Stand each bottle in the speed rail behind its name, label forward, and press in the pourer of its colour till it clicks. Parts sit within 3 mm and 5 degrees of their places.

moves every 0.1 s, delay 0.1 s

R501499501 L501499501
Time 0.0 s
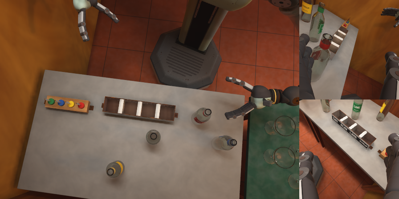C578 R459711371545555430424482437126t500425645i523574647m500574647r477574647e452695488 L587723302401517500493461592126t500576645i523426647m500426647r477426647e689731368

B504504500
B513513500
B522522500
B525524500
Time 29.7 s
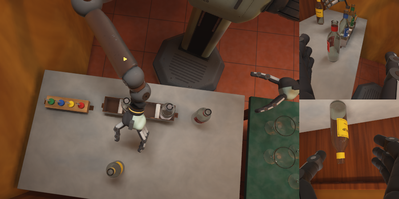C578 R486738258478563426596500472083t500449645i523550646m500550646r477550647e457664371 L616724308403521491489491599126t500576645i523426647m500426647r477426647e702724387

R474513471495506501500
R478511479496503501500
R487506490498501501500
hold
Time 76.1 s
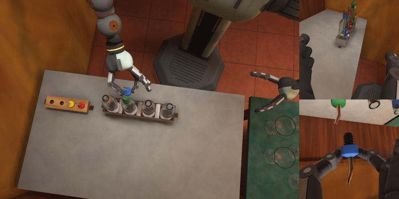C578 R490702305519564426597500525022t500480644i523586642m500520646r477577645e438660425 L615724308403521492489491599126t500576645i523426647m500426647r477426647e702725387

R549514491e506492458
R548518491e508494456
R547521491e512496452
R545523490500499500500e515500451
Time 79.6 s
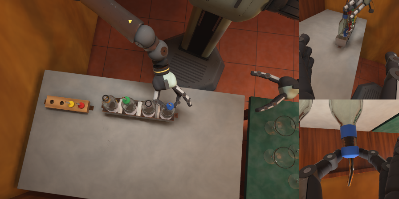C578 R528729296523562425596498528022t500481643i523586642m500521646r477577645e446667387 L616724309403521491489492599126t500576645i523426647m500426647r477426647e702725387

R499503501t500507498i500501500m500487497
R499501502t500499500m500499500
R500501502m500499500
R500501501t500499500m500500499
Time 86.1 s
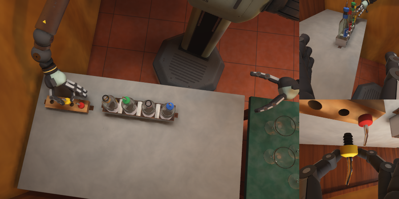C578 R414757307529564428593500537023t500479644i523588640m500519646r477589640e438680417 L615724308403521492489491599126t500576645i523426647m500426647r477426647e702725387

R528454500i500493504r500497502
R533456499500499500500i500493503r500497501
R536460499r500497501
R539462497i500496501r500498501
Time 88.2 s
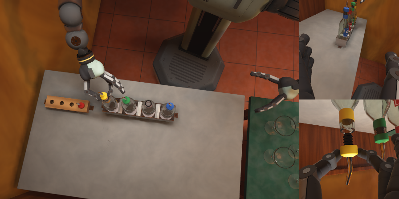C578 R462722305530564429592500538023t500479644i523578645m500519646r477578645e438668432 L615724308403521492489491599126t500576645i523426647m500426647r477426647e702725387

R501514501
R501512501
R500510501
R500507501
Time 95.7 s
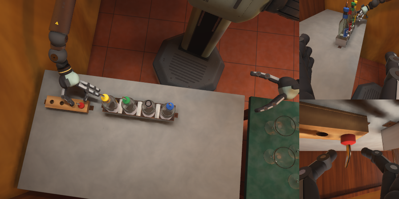C578 R424773308524564427595500532038t500470644i523603629m500526646r477600632e438684419 L615724308403521491489491599126t500576645i523426647m500426647r477426647e702725387

R502508495t500500501m500503501r500504496
Ri500500499
hold
R501499501t500502500i500502498m500498500r500503497
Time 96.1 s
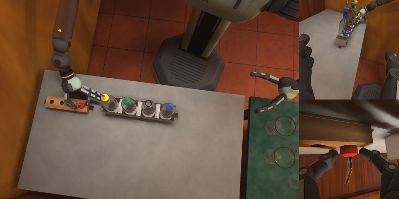C578 R424776306524564427595500531038t500471645i523600631m500526647r477600632e438686417 L615724308403521492489491599126t500576645i523426647m500426647r477426647e702725387

Rt500505500m500495500
Rt500505500
Rt500505500m500495500
Rt500505500m500495500
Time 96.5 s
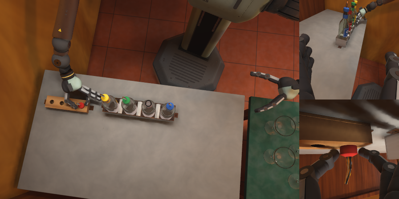C578 R424776306524564427595500531032t500474645i523599632m500523647r477599632e438686417 L615724308403521492489491599126t500576645i523426647m500426647r477426647e702725387

Rt500505500m500495500
Rt500505499m500492498
Rt500516494i500500499m500475489r500501499
Rt500526488i500497502m500461478r500498502
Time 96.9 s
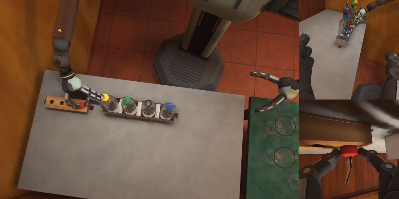C578 R424776306524564427595500531027t500477645i523600632m500521647r477599632e438686417 L615724308403521492489491599126t500576645i523426647m500426647r477426647e702725387

Rt500529485i500495504m500458474r500495504
R501496501t500530485i500495504m500458475r500494504
R501485501t500529486i500497502r500494504
R501471501i500497502r500494504
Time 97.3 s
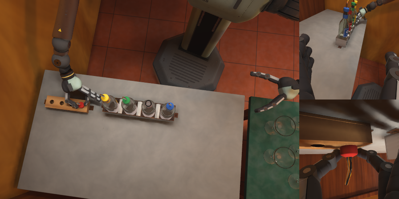C578 R425775306524564427595500531023t500479644i523592638m500519646r477593637e438685418 L615724308403521492489491599126t500576645i523426647m500426647r477426647e702725387

R504458504501500500500r500493504e497479515
R508449507i500497502r500493504e497474520
R516449511501499500500e499478526
R524454515501498500500i500497502r500494503
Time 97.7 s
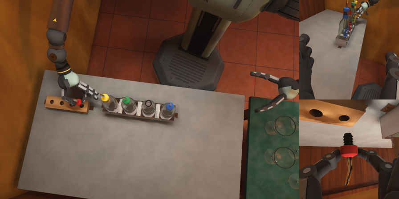C578 R426759307524564427595500531023t500479644i523589640m500519646r477586641e437677424 L615724308403521492490491599126t500576645i523426647m500426647r477426647e702724387

R531459519502497500500
R536464520502497501500r500495502
R541467519r500496502
R545472517501499500500
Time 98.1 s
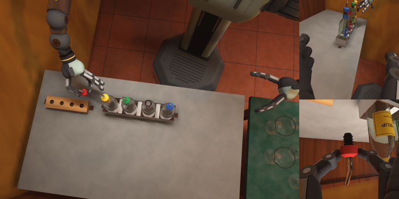C578 R441739316525566429594501534023t500479644i523587642m500519646r477580644e439672442 L615724308403521492490491599126t500576645i523426647m500426647r477426647e702725387

R548475515
R550479513
R551482510
R552483506
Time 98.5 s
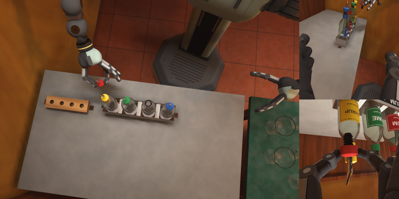C578 R459730322525567430594501535023t500479644i523586642m500519646r477578645e440673448 L615724308403521492490491599126t500576645i523426647m500426647r477426647e702725387

R553484498500501499500
R552487490
R549489481499500499500e494485461
R546490474498500499500e495480453
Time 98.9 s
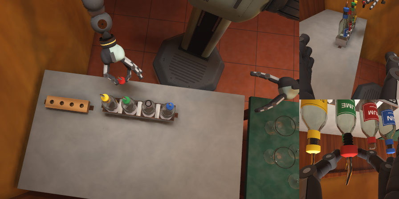C578 R482723321525567430594500533023t500479644i523586642m500519646r477578645e439671442 L615724308403521492489491599126t500576645i523426647m500426647r477426647e702725387

R544491467e497481444
R540493464498500500500
R531495468
R522496475499500499500
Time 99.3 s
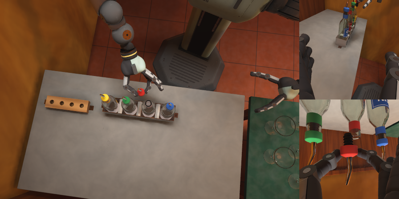C578 R501720307525565428594500533023t500479644i523586642m500519646r477578645e438663419 L615724308403521491489491599126t500576645i523426647m500426647r477426647e702725387

R512497486499500499500
hold
R500499502
hold
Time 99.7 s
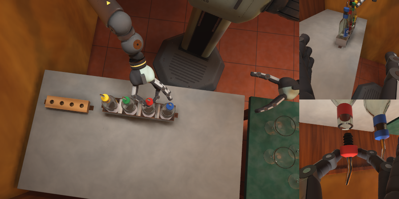C578 R507719299525564428594500533023t500479644i523586642m500519646r477578645e440661408 L616724308403521492489491599126t500576645i523426647m500426647r477426647e702725387

hold
hold
R499500501
hold
hold
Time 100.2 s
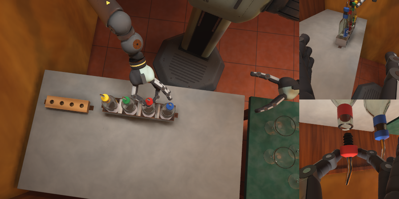C578 R507719300525564428594500533023t500479644i523586642m500519646r477578645e440661408 L615724308403521492489491599126t500576645i523426647m500426647r477426647e702725387

hold
R498504502499501500500
R497510502
R498513502
R499514501
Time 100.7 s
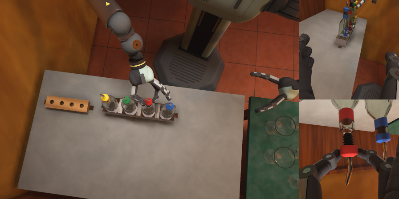C578 R507722300525564427595500532023t500479644i523586642m500519646r477578645e439663409 L616724308403521492489491599126t500576645i523426647m500426647r477426647e702725387

R500514501
R500512501e500503498
R499509501
R500507501
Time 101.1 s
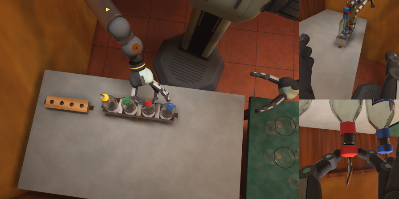C578 R506728300525563427595500532023t500479644i523586642m500519646r477578645e439665408 L615724308403521492490491599126t500576645i523426647m500426647r477426647e702724387

R500510502
R499512502
R499515502
R499517502
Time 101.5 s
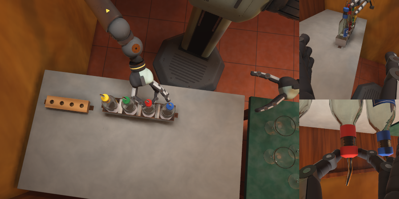C578 R507729300525562426595500532022t500479644i523586642m500519646r477578645e439666409 L616724309403521491489491599126t500576645i523426647m500426647r477426647e702724387

R499517502
hold
hold
R499511502
R499506502t500522491m500466484
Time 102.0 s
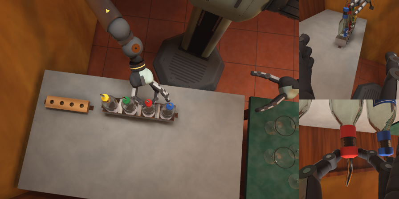C578 R507729300525561425595501532022t500480644i523586642m500520646r477578645e439667409 L616724309403521491489492599126t500576645i523426647m500426647r477426647e702724387

R499503502t500508497m500487496
R499501502t500499500m500499500
Rm500499500
R500501501t500499500m500499500
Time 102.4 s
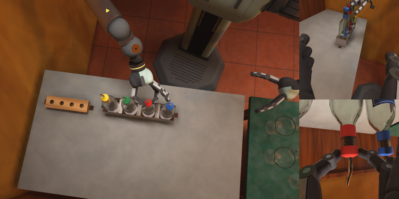C578 R506729300525563427595500532025t500479644i523586642m500521646r477578645e439666409 L616724308403521491489491599126t500576645i523426647m500426647r477426647e702725387

Rm500499500
R499499503t500497500m500502500
R496497513t500492500i500505496m500507499r500508496
R492495525t500490500i500508494m500509499r500514492
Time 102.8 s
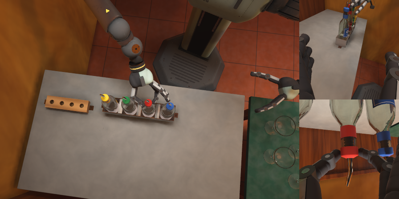C578 R506729300525564427595500532028t500477644i523586642m500523647r477578645e439666409 L615724308403521492489491599126t500576645i523426647m500426647r477426647e702725387

R489498536t500493501i500509494m500506500r500514492
R487503541t500497501i500511491r500513491
R489507534i500509493r500512491
R492509524i500507494r500510492
